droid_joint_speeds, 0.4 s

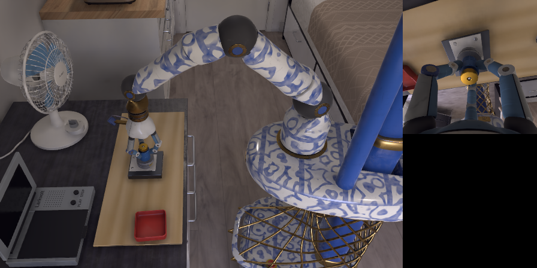R joints -29 41 -23 92 19 50 118, 555 113 86, 1 0 -100, -49 -87 0, 27, tips 0 -23 145, 19 10 145, -14 15 144. Torso joints 473. Base. Camera 211 856 911, 15 -71 -69, -98 -20 -1

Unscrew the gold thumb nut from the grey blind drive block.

[0.15, -0.05, 0.22, 0.01, -0.19, -0.03, -0.80, 0.91, 0.001, -0.008, 0.004, 0.015, 0.006, 0.010, -0.013, 0.002, 0.007, 0.000, 0.000, 0.000, 0.000]
